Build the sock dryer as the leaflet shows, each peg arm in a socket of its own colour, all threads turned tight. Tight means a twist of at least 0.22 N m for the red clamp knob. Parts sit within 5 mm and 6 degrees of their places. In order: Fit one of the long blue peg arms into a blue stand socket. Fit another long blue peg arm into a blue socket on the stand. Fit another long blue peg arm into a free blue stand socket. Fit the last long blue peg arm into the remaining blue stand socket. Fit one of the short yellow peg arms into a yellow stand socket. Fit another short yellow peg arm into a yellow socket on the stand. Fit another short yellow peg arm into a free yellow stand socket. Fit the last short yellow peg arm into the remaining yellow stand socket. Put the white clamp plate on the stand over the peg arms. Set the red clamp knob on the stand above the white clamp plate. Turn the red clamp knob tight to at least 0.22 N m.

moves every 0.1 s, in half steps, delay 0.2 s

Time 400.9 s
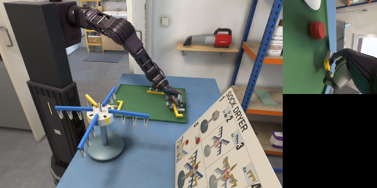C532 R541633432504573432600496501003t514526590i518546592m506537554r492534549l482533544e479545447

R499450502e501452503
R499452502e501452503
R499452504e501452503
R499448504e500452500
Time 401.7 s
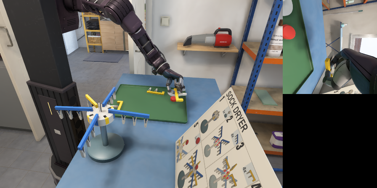C532 R540612432504573432600496501004t515526590i516546592m506538554r492535548l482535544e479524446

R499478504e506476506
Re503492503
hold
hold
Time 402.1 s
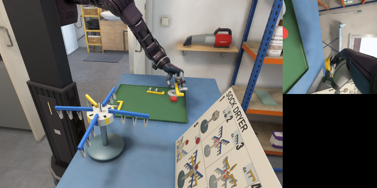C532 R541605432504573432600496501004t515526590i516546592m506538554r492535548l482535544e480517447

hold
hold
R494492513505508504500
R489484522511520506500
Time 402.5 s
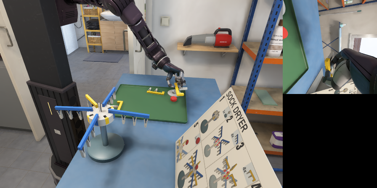C532 R540605432504573432600496501004t515526590i516546592m506538554r492535548l482535544e479517447

R479472540521540513500
R467460557530560518500
R459454571538572525500t499503498l500500501
R453452575545574529500t499504498i501494497
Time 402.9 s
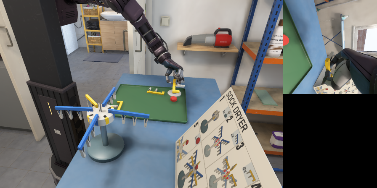C532 R537602437487579440598503482004t515526590i516546592m506538554r492535548l482535544e480515447

R451452577551576531500t499505498l500500499
R449452576555576532500i501493496m500500499r499501499e512456514
R449452576559572533500t501506497i502492496e517436520
R448454578561570532500t501507496i502491495e510440516
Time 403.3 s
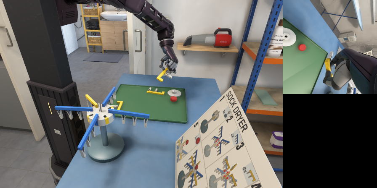C532 R527593452451586483575532442003t514526590i516546592m506538554r492535548l482535544e479511447

R446456577566566531500e487464496
R444454577570564530500t501507497e476480484
R443456574571560527500i498492496e460500468
R444460572572558525500
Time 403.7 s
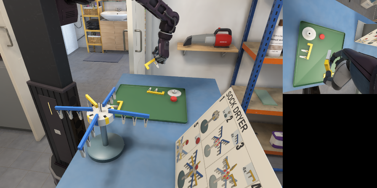C532 R516584469440567543534571439003t514526590i519545592m506538553r491536547l482535543e480500448

R446462571571552520500
R450466566566546517500
R461476551548532513500
R474486536533522508500
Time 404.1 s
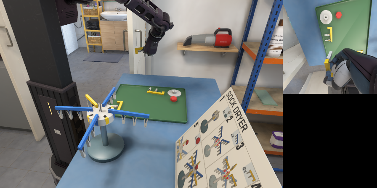C532 R506575484457526586504596473003t514526590i516546592m506538553r491536547l482535543e469502440

R488494519515510505500
R495498509506504502500t501505498i501494497l500501500
Rt502502499i501497498
Rm500500501l501500501
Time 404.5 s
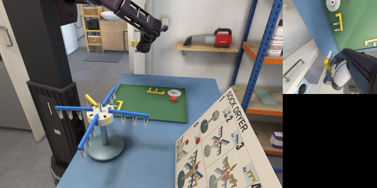C532 R502571490468506595496600492003t514526590i516546592m506538553r491536547l482535543e461507435

Rt501503498r500499501
R499500502500500500500 B497499497
B488495489
B475490478
